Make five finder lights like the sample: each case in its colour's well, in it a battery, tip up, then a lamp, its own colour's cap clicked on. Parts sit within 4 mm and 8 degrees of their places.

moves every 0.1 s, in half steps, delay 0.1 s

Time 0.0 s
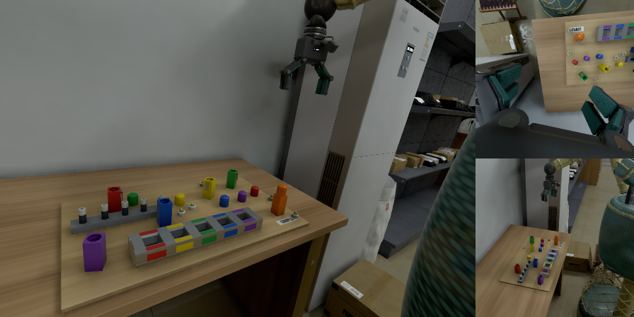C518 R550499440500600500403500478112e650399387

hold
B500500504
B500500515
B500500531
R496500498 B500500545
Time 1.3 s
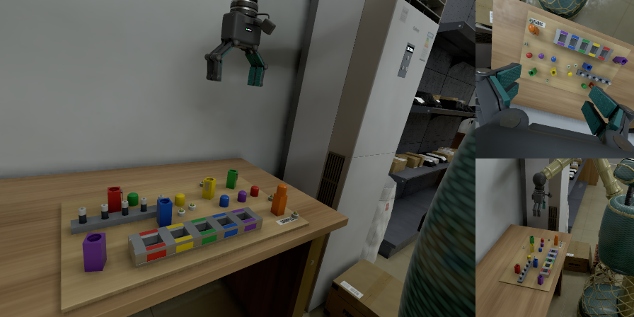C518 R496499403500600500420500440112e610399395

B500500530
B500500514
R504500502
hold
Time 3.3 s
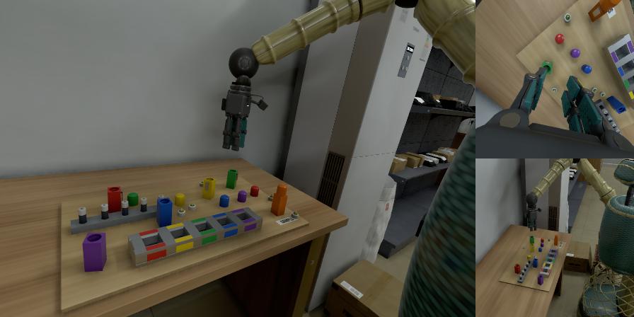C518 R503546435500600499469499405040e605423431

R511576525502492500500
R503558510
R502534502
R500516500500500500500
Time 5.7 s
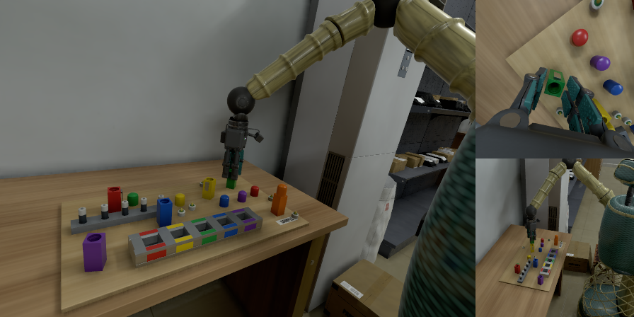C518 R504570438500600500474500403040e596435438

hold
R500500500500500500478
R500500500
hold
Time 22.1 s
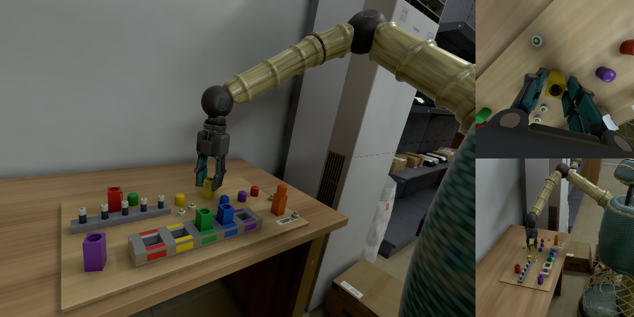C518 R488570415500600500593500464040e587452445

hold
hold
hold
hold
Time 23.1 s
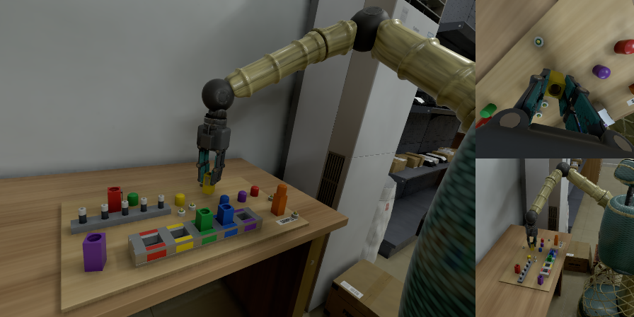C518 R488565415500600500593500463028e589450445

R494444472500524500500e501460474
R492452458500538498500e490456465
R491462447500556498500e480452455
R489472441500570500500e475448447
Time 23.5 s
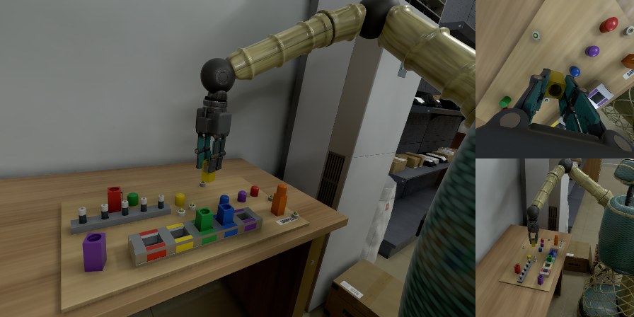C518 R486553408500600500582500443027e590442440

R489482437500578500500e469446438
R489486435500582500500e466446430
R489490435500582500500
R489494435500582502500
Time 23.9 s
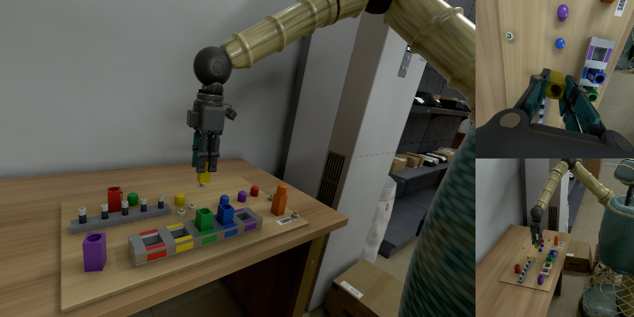C518 R484550394500600500536500407027e583430426

R487496435500582502500
R487496435498584500500e465458414
R489498435498584500500e467462412
R489502435500582500500e467464406
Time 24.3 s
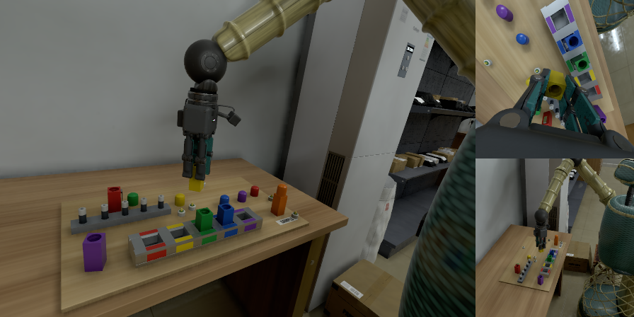C518 R482549380500600500474500403027e575419407

R489504435500576500500
R489510435500570500500
R489520439500556500500
R491528445500540502500e467500438
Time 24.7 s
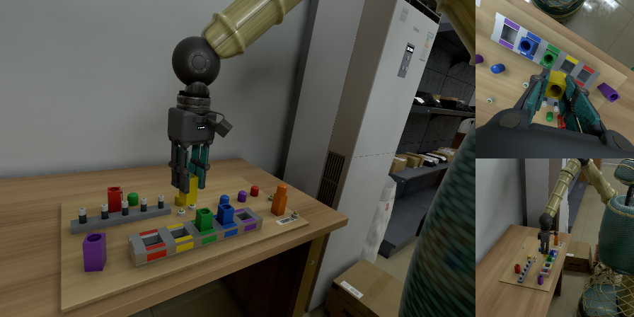C518 R480551366500600500427501432027e568413386

R492540462500524502500e469516480
R497546480498510500500e471526510
R498534492498502500500e481522515
R500518498e492510508
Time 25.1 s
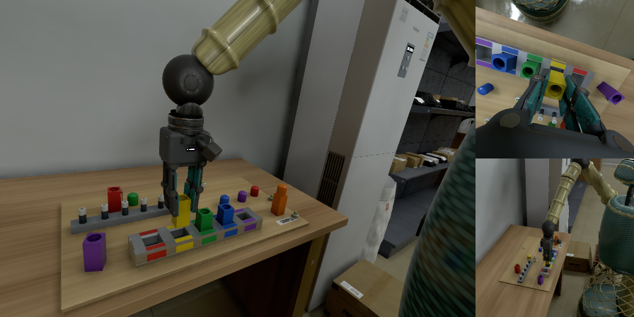C518 R478560359500600500417500444027e561415379

hold
hold
hold
R500514498
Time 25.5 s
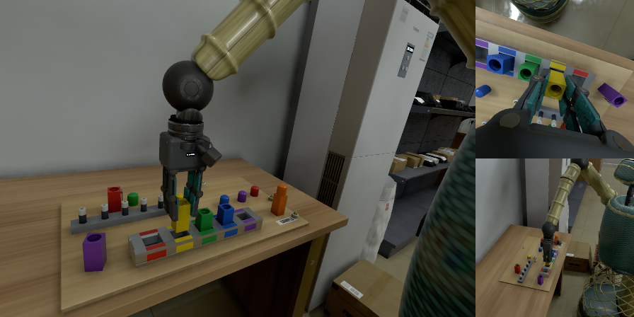C518 R478561359500600500417500444027e559417379

R500526498
R500528498e486516507
R500524500e489516515
R502520500e491518522
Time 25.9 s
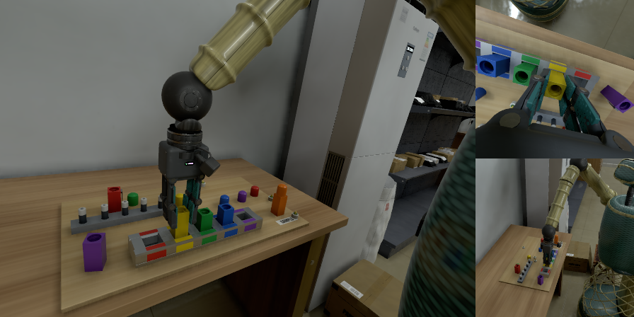C518 R478565359500600500417500444028e557419379

R502514498e495516524
R500508498
hold
hold
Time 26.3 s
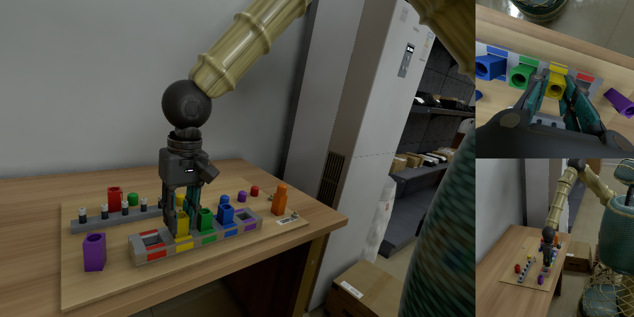C518 R478568359500600500417500444027e555421383

R502498498500500500512
hold
hold
hold
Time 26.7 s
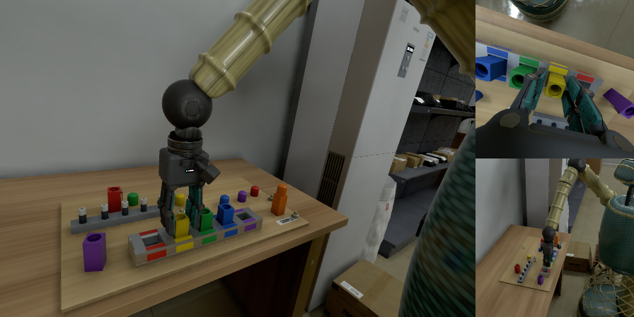C518 R479568359500600501417500444040e556421382

hold
hold
R500484500
R500466500
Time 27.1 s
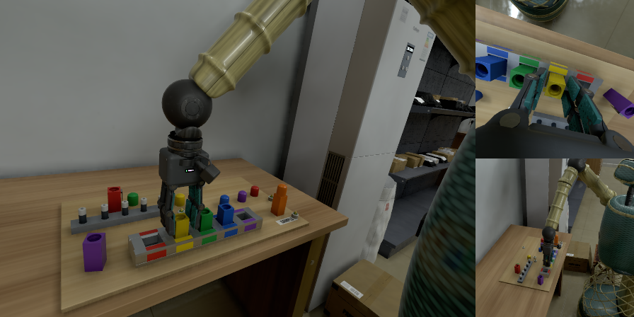C518 R478568359500600500417500444040e556421383

R500452500
R496448502500498500500
R475460513500494500500e513500525
R453474525500486500500e494522538
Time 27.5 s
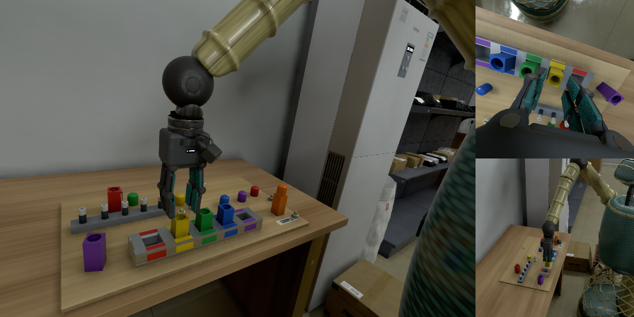C518 R477558359500600501418500443040e561417383

R440488535498466498500e481540549
R434496536500444498500e477554559
R432500536500430500500e474564567
R432500536500422502500e474568565
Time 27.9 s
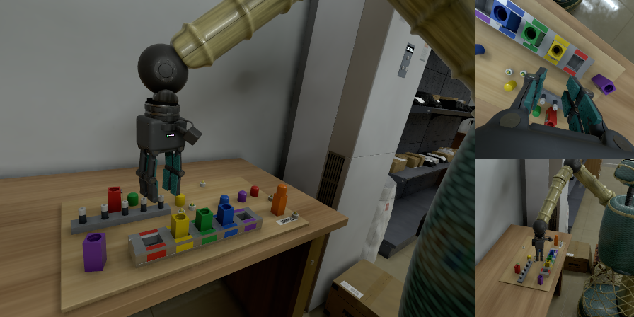C518 R464555366501600500440500420040e558425394

R432502538500420502500e475572559
R432504536500418500500e473576549
R432504536502418500500e472574541
R434504538502422502500e470572532
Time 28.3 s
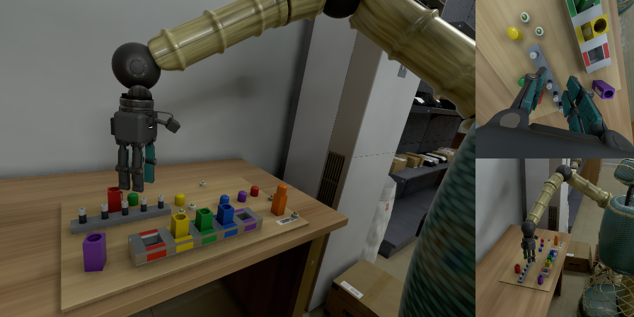C518 R449556375501600500497500400040e552441407

R434508536500436502500e469568520
R438514533500452500500e468562508
R453522523502472500500e472548500
R471526512502490502500e480532497
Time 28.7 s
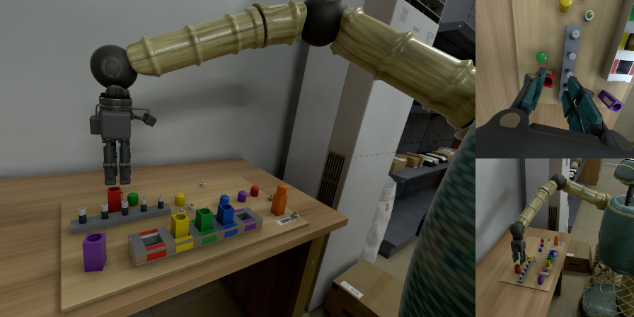C518 R435558383501600500539499408040e545457412

R488520505e490516497
R498510502e498504500
R500506498
hold
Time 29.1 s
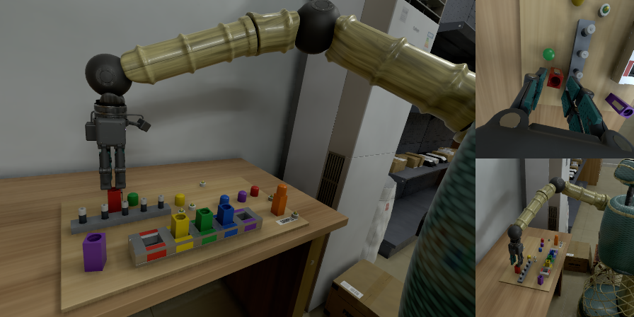C518 R433562384500600500541500409040e542462411

hold
hold
R500502500500498500500
R498508500
R498516500500498500500
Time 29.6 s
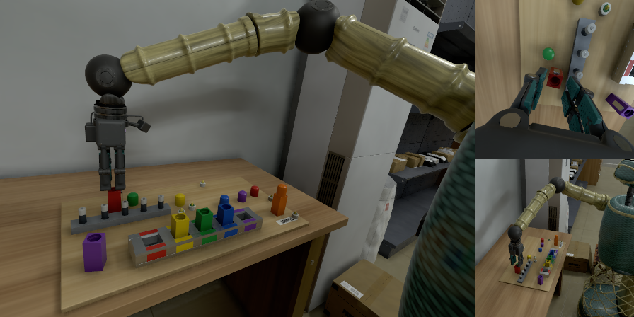C518 R432562384500600500542500409040e542462411

R500520500
R502526500
R500528500
R500524498
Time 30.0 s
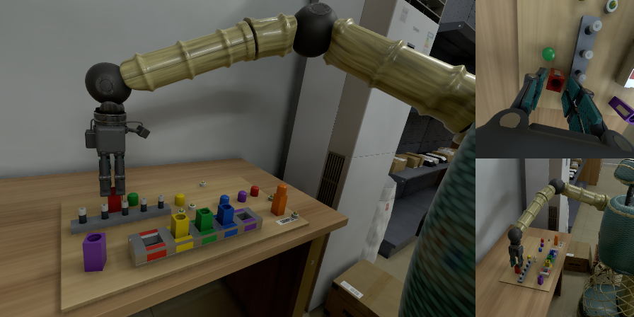C518 R432567384500600500543500409040e541464411

R500514498
R500506498
R500502500
hold
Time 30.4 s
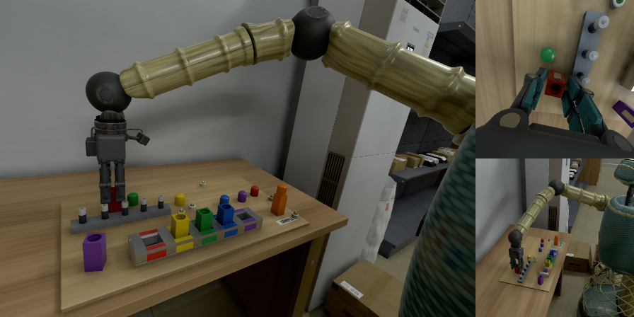C518 R432570384500600500543500409040e540466411

hold
R500500500500500500479
hold
hold
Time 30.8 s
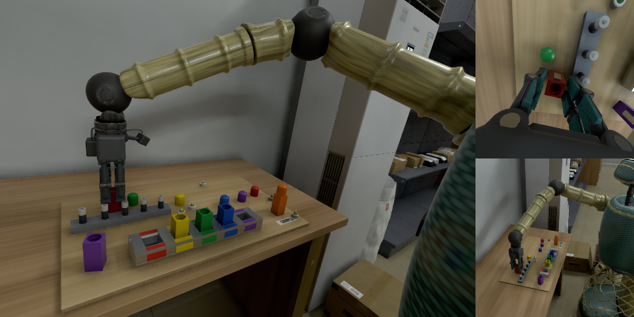C518 R432570384500600500543500409038e540466411

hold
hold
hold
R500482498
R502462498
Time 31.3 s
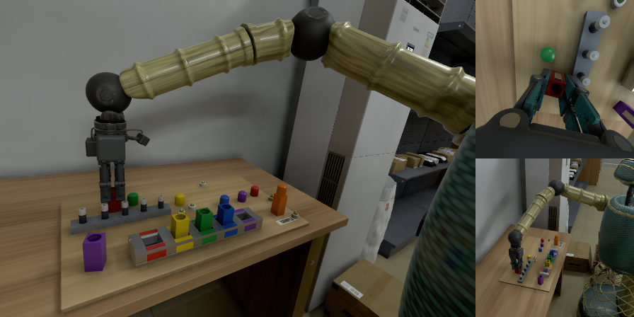C518 R432570384500600500543500409028e540466411

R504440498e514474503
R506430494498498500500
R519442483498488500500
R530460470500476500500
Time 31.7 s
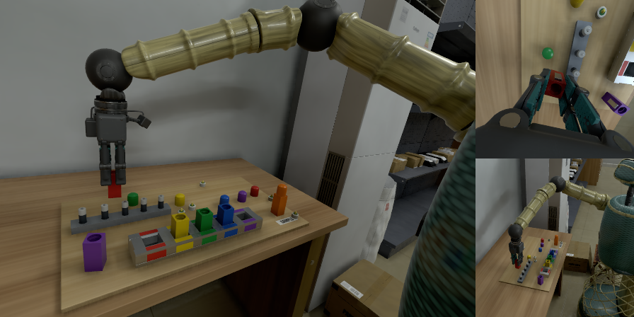C518 R433558383500600500544500410028e543460411

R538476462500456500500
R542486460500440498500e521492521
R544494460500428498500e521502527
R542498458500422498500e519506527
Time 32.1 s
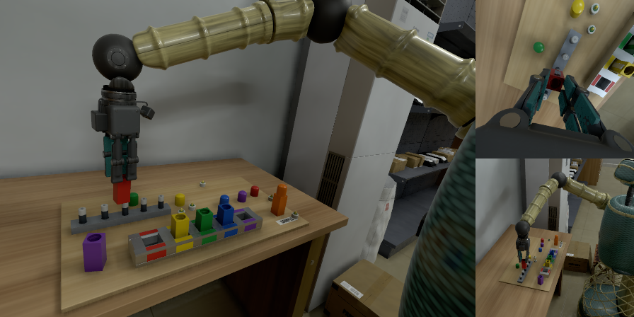C518 R442553374500600500574500432028e548454414

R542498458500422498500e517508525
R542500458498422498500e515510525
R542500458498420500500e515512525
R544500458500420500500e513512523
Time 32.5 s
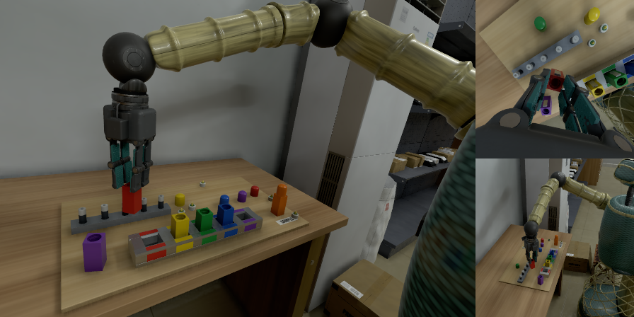C518 R451552365500600500599500486027e551456419

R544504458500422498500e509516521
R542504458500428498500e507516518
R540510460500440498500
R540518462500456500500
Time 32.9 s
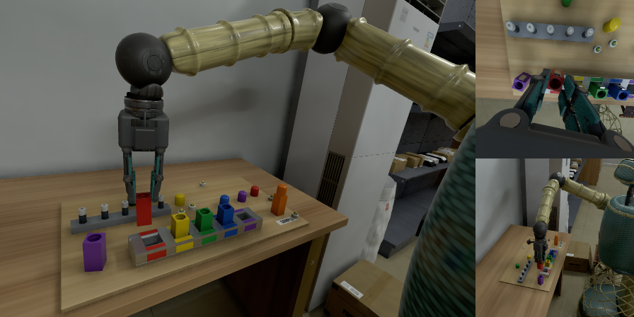C518 R461553356500600500591500542027e554459424

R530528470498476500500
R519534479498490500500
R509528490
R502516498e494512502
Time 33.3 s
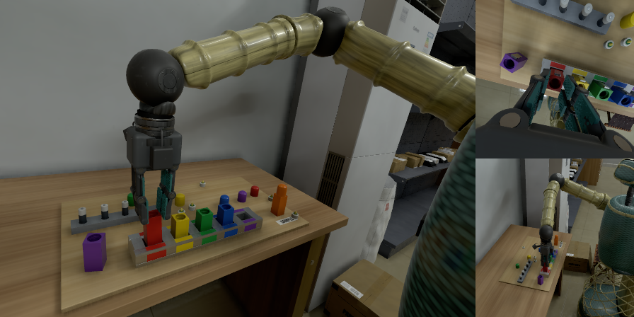C518 R467559351499600500583501556027e553460424

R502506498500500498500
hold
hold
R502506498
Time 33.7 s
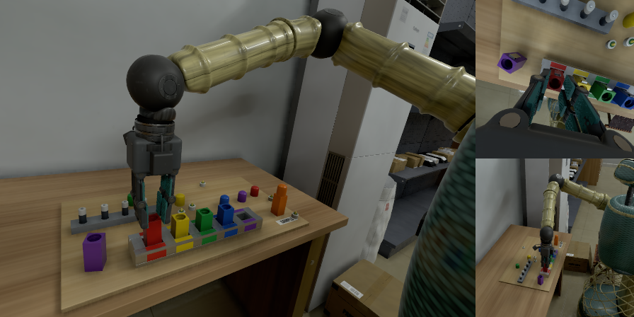C518 R467561351499600500583500556027e553461425

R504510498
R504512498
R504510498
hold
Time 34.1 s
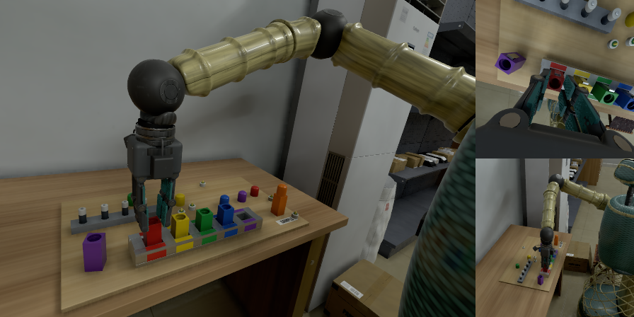C518 R467562351499600500583501556027e552462425

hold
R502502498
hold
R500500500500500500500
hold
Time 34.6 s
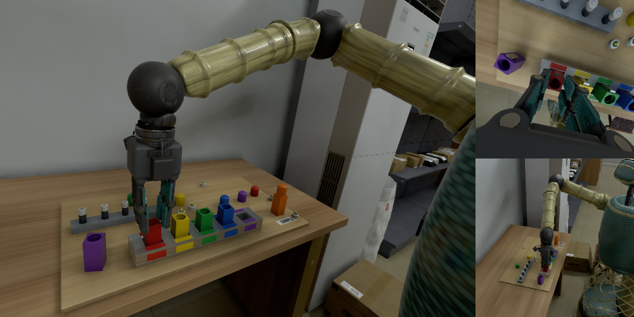C518 R467563351499600500583501556027e552462424

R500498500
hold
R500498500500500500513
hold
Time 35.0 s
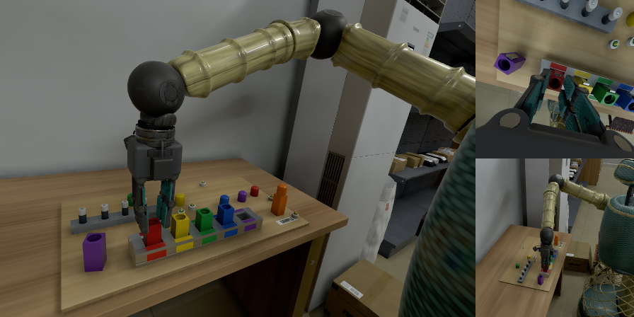C518 R467563351499600500583501556027e552462424

hold
hold
hold
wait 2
R502486498500500498500
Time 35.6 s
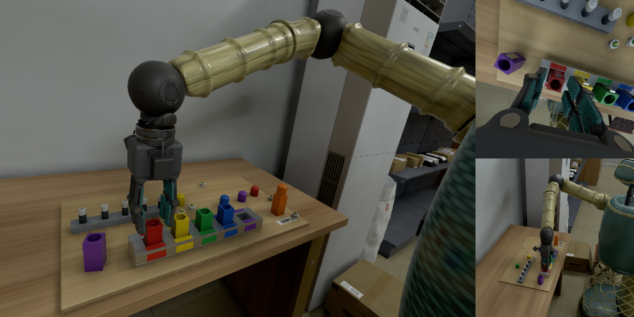C518 R467563351499600500583501556040e552462425

R500472496
R492462494
R481462489500504498500
R455476476500520498500e470500466
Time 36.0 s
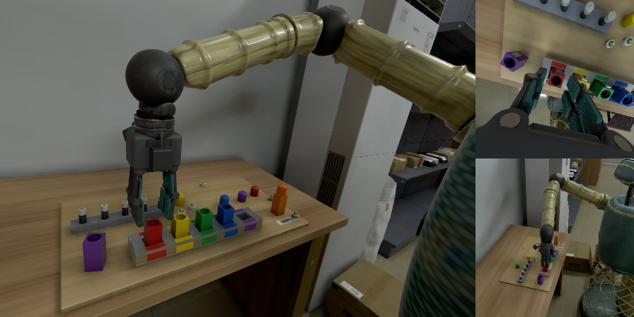C518 R466558350499600500583500556040e553459423

R430494460500538500500e451508447
R420510454500546500500e442510433
R426518458500544502500e445512435
R449526471500530502500
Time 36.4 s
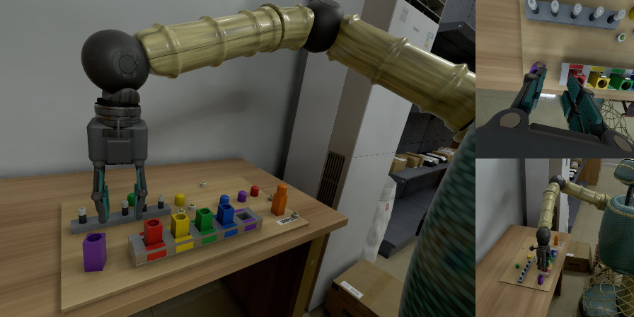C518 R453555343501600500594499535040e543460413

R473532487500514502500
R488526495
R498514498
hold
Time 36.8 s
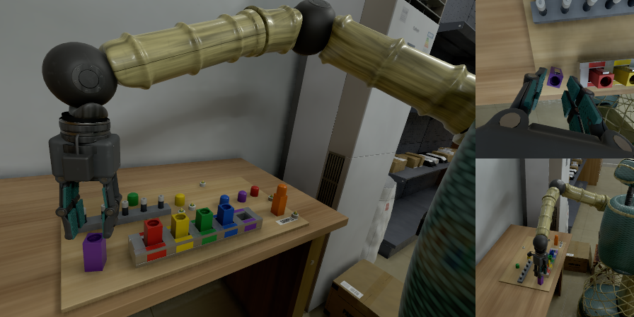C518 R446561338500600500598500522040e537464406

hold
R500500500
hold
R500502500
R500514500
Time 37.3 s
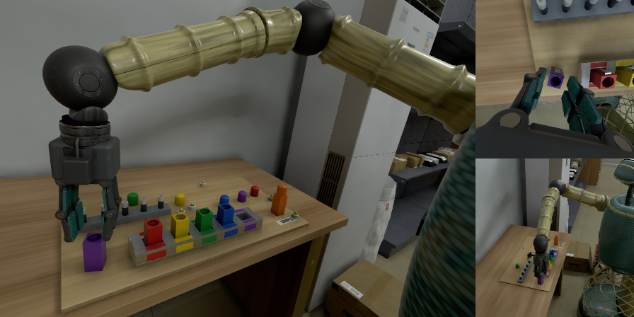C518 R446562338500600500598500522040e537464406

R500526500500498500500
R500532500e494518502
R500530500e494520504
R500522500
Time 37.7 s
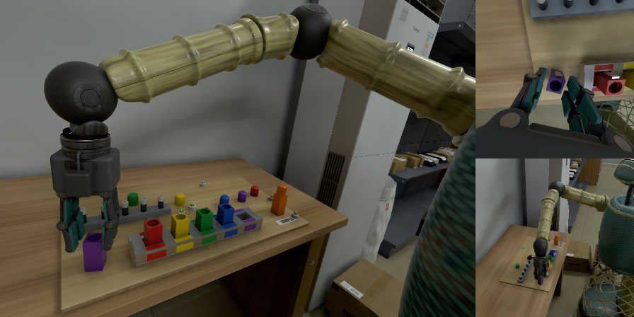C518 R446568338500600500597500523040e536466406

R500514500
R502508500
hold
R500500500
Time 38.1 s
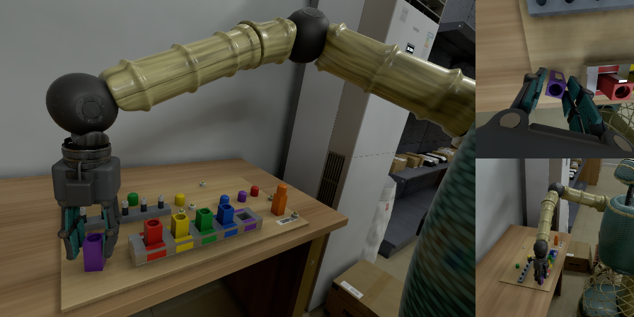C518 R446570338500600500597500523040e535468406

hold
R500500500500500500478
hold
hold
hold
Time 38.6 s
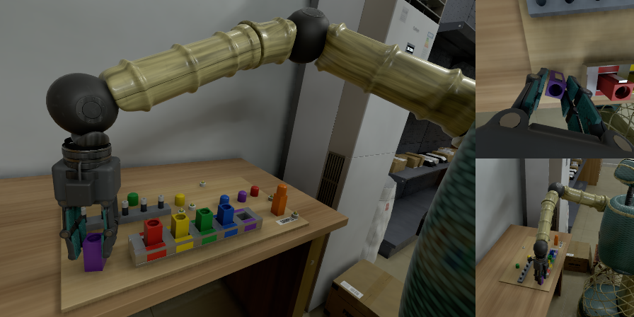C518 R446570338500600500597500523027e535468406

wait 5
R502500500
hold
hold
hold
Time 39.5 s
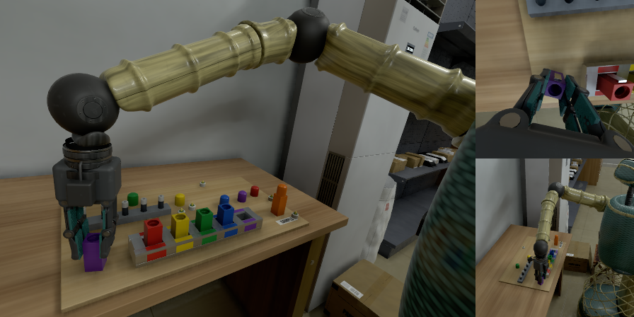C518 R446570338500600500597500523028e535468406

R500482500
R502462500
R510438505e520470509
R519424511500498500500e529462518
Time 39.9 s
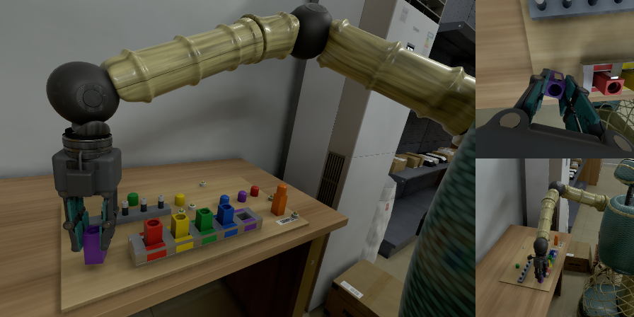C518 R446565339500600500597500523028e536466406

R539426526500494498500e544458532
R560438539500492498500e557458549
R576456548500488498500e569464562
R583468555500486500500e575470566
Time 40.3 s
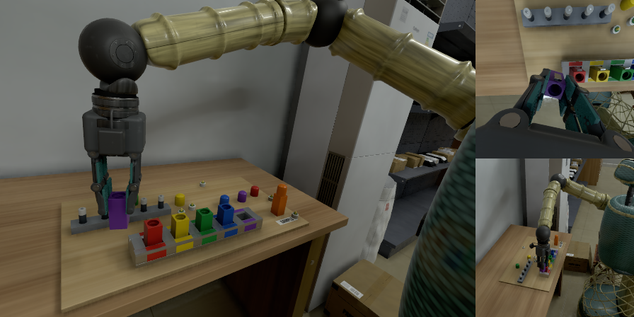C518 R456550345500600500596500527028e546457413

R589480557500484498500e578478568
R591488557500484498500e579484566
R591494559500484498500e581488564
R591498559500484498500e583494563
